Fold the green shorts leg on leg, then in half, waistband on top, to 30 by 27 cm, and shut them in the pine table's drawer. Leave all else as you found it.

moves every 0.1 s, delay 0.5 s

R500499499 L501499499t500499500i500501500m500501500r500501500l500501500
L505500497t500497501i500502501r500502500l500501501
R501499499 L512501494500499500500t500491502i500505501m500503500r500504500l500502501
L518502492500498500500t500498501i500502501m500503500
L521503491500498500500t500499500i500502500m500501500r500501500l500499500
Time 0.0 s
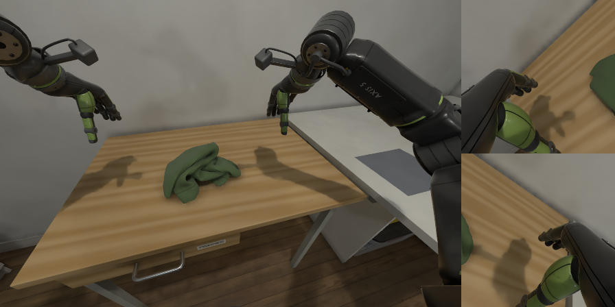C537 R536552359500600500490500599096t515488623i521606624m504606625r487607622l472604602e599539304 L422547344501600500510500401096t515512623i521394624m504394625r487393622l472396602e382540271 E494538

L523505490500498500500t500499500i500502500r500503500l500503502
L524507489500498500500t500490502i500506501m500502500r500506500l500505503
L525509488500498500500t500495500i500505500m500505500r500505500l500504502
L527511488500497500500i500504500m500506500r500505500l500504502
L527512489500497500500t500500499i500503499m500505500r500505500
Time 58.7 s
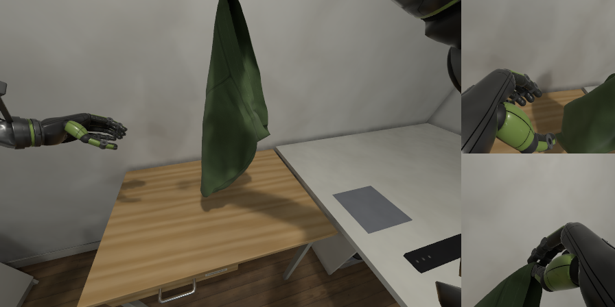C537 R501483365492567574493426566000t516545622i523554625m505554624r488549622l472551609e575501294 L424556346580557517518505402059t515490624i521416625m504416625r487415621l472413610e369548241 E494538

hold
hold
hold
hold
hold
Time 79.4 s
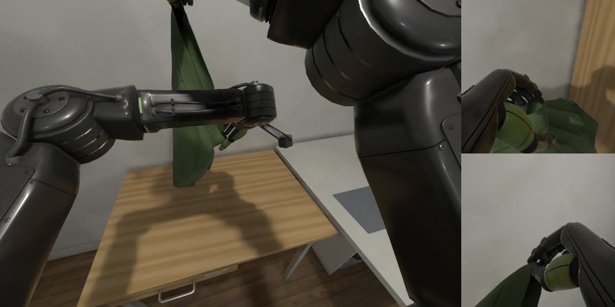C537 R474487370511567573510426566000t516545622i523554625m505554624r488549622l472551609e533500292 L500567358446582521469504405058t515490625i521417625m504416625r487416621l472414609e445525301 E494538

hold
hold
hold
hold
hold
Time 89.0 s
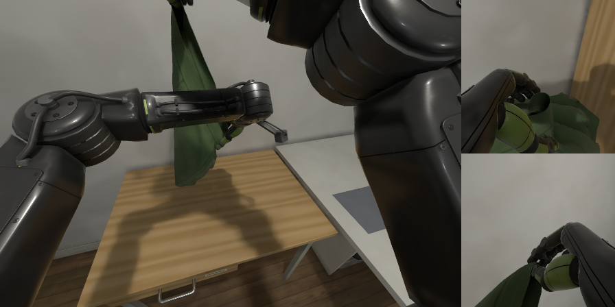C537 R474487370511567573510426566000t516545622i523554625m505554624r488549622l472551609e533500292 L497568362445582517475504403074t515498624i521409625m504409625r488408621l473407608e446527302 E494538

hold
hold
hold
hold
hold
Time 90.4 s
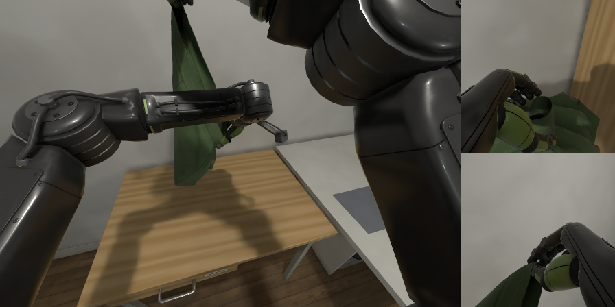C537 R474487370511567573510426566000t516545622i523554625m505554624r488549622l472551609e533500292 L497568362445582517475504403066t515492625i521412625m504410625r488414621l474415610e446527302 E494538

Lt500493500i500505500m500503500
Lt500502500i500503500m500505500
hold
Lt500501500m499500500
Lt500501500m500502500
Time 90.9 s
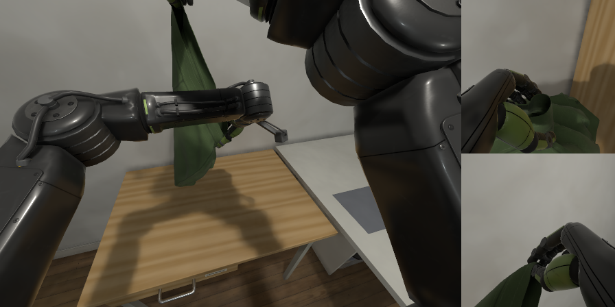C537 R474487370511567573510426566000t516545622i523554625m505554624r488549622l472551609e533500292 L497568362445582517475504403055t515486624i521417625m504413625r488418621l473416609e446527302 E494538

Lt500498500i500501500m500501500r500503500l500503500
Lt500489499i500506500m500504500r500505500l500505500
Lt500497500i500502500m500501500
Lt501488498i500507499m500505499r500504500l500504500
Lt500501501i500502500m500505500r500502500l500501500
Lm500505500
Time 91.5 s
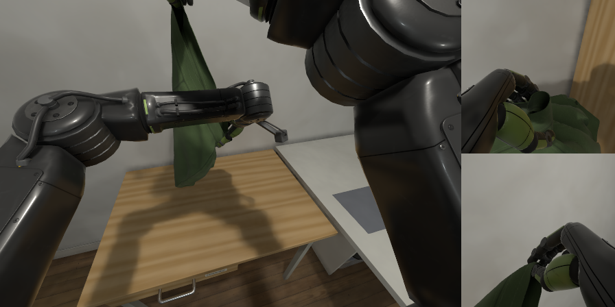C537 R474487370511567573510426566000t516545622i523554625m505554624r488549622l472551609e533500292 L497568362445582517475504403052t515486624i521420625m504417625r488419621l473418609e446527302 E494538

Lt500497500i500503500m500501500r500504500l500504500
Lt501486497i500508499m500502499r500505500l500505500
Lt501479495i500512498m500504499
Lm500505499r500503500l500503500
Lt501484495i500510498m500507499r500504500l500504500
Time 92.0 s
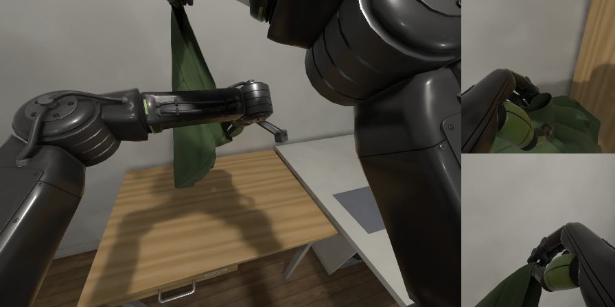C537 R474487370511567573510426566000t516545622i523554625m505554624r488549622l472551609e533500292 L497568362445582517475504403037t516477624i521426625m504423625r488425622l473423609e446527302 E494538

Lt501492497m500506499r500505500l500505500
Lt501491497i500507498m500506499r500505500l500505500
Lt500494499m500504500r500504500l500504500
Lt501489496i499509498m500505500r500503500l500503500
Lt501489495i499510497m500504499r500503500l500503500
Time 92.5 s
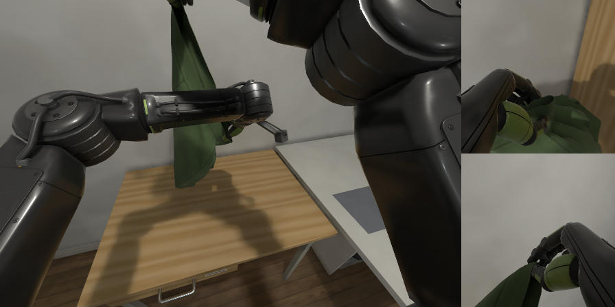C537 R474487370511567573510426566000t516545622i523554625m505554624r488549622l472551609e533500292 L497568362445582517475504403014t516461621i521437624m504428624r488430622l473428609e446527302 E494538

Lt501487494i499512496m500505499r500503500l500503500
Lt502485493i500513496m500504499r500503500l500503500
Li500514496
Li500515495m500503499r500502500l500502500
Lt502484492m500503499r500503500l500502500
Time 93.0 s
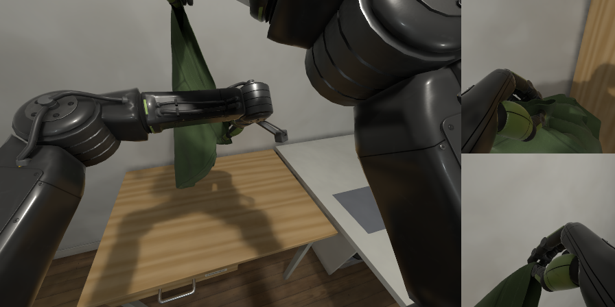C537 R474487370511567573510426566000t516545622i523554625m505554624r488549622l472551609e533500292 L497568362445582517475504403001t517454619i521440624m504437623r488437622l472435609e446527302 E494538

Lt502483492i499516494m500504499l500502500
Ll500502500
hold
Lt501482491i498517494r500501500l500502500
Lm501504499
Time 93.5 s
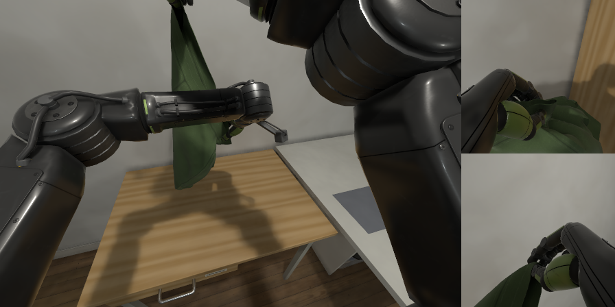C537 R474487370511567573510426566000t516545622i523554625m505554624r488549622l472551609e533500292 L497568362445582517475504403000t517454620i522440625m504441623r488441622l472439609e446527302 E494538

hold
Li499518493r500501500
Lt502481491m500504499l500501500
hold
Lr500501500
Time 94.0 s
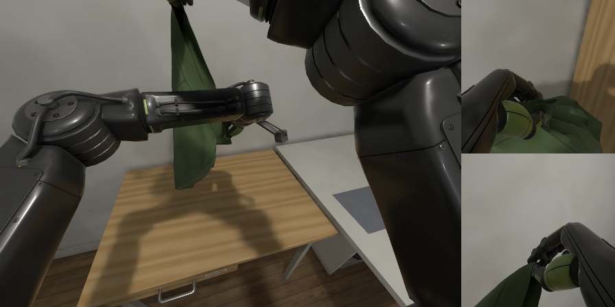C537 R474487370511567573510426566000t516545622i523554625m505554624r488549622l472551609e533500292 L497568362445582517475504403000t517454620i522440625m504442623r488443622l472442609e446527302 E494538

Lt501481490i498519493m500505498r500502500l500501500
hold
hold
Lt502480490
hold
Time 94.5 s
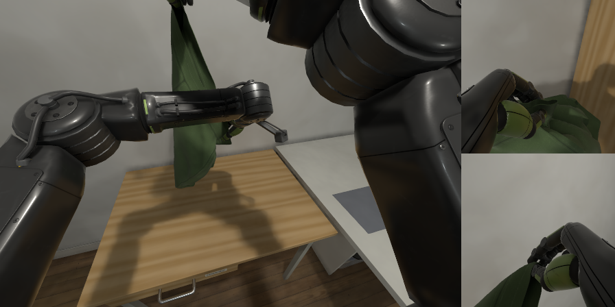C537 R474487370511567573510426566000t516545622i523554625m505554624r488549622l472551609e533500292 L497568362445582517475504403000t517453621i522440626m504442624r488444622l472443609e446527302 E494538

hold
Lm500505498
hold
Ll500501500
Li499520493
hold
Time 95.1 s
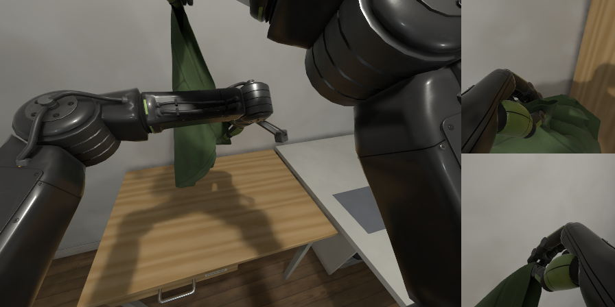C537 R474487370511567573510426566000t516545622i523554625m505554624r488549622l472551609e533500292 L497568362445582517475504403000t517453621i521440626m504442624r488446622l472444609e446527302 E494538

Lt502479489i498520492
Lm501506498r500501500
hold
hold
Li498520492
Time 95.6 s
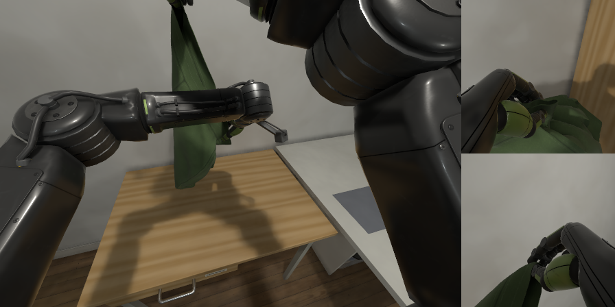C537 R474487370511567573510426566000t516545622i523554625m505554624r488549622l472551609e533500292 L497568362445582517475504403000t517454621i523440626m504442624r488446622l472445609e446527302 E494538

hold
hold
hold
hold
hold
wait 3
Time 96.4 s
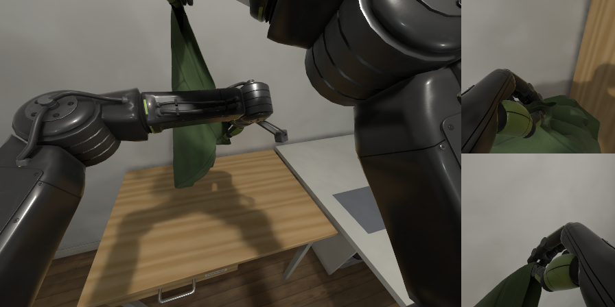C537 R474487370511567573510426566000t516545622i523554625m505554624r488549622l472551609e533500292 L497568362445582517475504403000t516453621i521440626m504443624r488447622l472445609e446527302 E494538

hold
hold
hold
hold
hold
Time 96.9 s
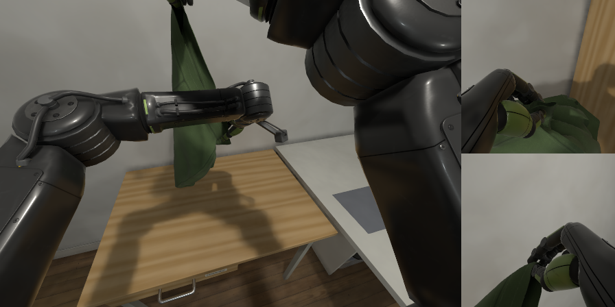C537 R474487370511567573510426566000t516545622i523554625m505554624r488549622l472551609e533500292 L497568362445582517475504403000t516453621i521440626m504443624r488447622l472445609e446527302 E494538

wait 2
R500499499 L499498495500501498500
R500501500500499500500 L498498492500502497500
R499502500 L497498490500503496500
R498502501500498500500 L498498490500504496500
R498501501500498500500 L498497489499505495500
R499502502500498500500 L497497487499505495500
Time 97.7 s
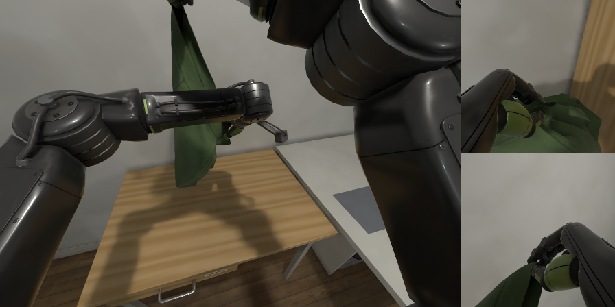C537 R473487370511567573510426566000t516545622i523554625m505554624r488549622l472551609e533500292 L497568361446582517475504403000t516453621i521440626m504443624r488447622l472445609e445527302 E494538

R499502502500498501500 L497497486499505495500
R499503502500497501500 L497496485499505495500
R499503502500497500500 L497495484499506494500
R499503502500497500500 L496494483499506493500
R498503502500497500500 L496493482499506493500
